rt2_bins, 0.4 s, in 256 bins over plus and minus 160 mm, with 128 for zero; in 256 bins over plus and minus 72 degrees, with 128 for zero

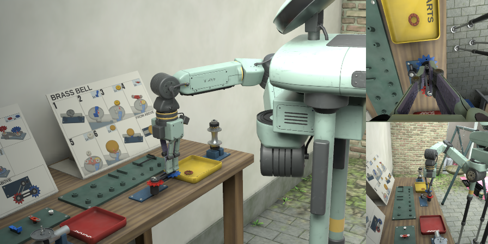R 582 -53 79, 0 0 -100, -95 32 0, 7. Camera -90 1233 675, 41 -86 -30, -91 -42 -4

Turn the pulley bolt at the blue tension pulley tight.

0 124 128 128 128 128 200 208
